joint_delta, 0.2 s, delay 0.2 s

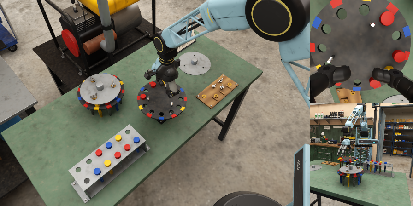R joints 15 43 -13 96 13 42 5, 702 -293 189, 1 0 -100, 77 -63 1, 34, tips 0 -29 157, 30 114 165, 0 28 159, -30 111 167. Torso joints 650. Base. Camera 499 382 1036, 21 -56 -80, -94 -35 0

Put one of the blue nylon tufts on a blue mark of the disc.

R412484500537501481581501t500499500i500510492m500501501r500513490
